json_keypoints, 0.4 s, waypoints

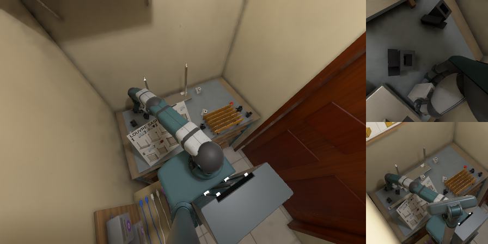R 733 118 827, 17 -57 -80, 6 82 -57, 29, tips 15 25 123, 24 70 125, 7 69 124. Base. Camera -1 140 1695, 45 -25 -86, -49 -87 0
{"arm": {"points": [713.3, 186.4, 923.6, 732.0, 97.7, 841.2, 734.8, 138.0, 813.1], "thumb": [15.4, 25.3, 123.3], "index": [23.6, 69.7, 124.7], "middle": [6.7, 69.3, 124.5]}, "base": [0.0, 0.0, 0.000]}

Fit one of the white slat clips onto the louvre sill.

{"arm": {"points": [689.2, 162.9, 965.6, 697.3, 79.6, 877.9, 701.9, 107.4, 858.5], "thumb": [16.2, 35.6, 121.8], "index": [23.1, 62.8, 123.9], "middle": [5.8, 63.0, 123.5]}}
